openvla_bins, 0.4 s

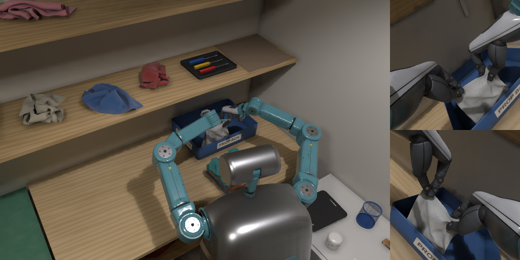R 143 -33 1814, -31 71 63, -67 -63 39, 0, tips 16 37 125, 22 49 125, 3 47 125. L 68 -23 1760, 9 56 82, 34 76 -55, 0, tips 14 -45 123, 24 -45 124, 3 -51 126. Base. Camera 1311, 4 -76 -65

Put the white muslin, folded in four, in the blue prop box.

129 143 136 119 132 123 0 128 128 128 128 128 128 128 128 128 129 142 136 119 131 124 0 128 128 128 128 128 128 128 128 128 128 128 128
